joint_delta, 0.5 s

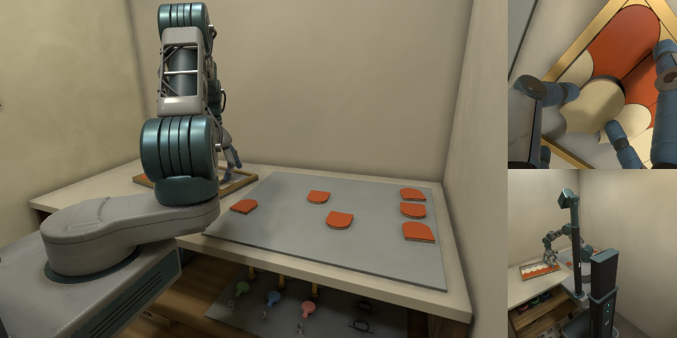R joints 48 -75 32 95 2 52 -51, 555 66 48, 3 -1 -100, 24 97 0, 51, tips 0 -34 157, 99 0 155, 0 36 158, -98 0 156. Torso joints 587. Base. Camera -218 -453 379, 84 43 -33, 43 -90 -5

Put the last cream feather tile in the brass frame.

R499498502501500494495485t500509497i500500500m500486495r500500500 B500500500
